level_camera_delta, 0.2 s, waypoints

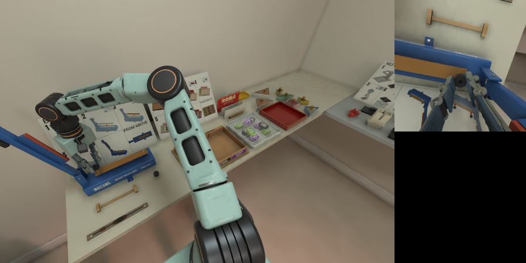R -423 548 393, -3 100 -1, -49 -2 -87, 23. Base. Camera 673, 0 68 74, 100 0 0

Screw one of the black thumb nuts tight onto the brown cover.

R500502500500500500477 B500500500
